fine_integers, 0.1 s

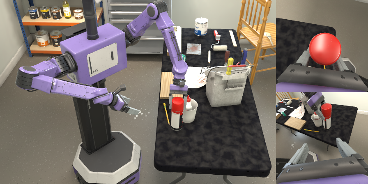R 452 -57 1027, 16 74 -65, 98 -21 0, 94. L 546 181 943, 37 -40 -84, -74 -68 0, 65. Camera 1484 -793 2139, -62 47 -63, 63 78 -4
45230,-5731,102720,-19090,-15508,-8808,9377,54592,18110,94263,25714,-11268,7676,6502

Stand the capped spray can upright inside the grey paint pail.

45255,-5682,102701,-19101,-15508,-8807,9400,54591,18242,94639,25707,-11222,7721,5502
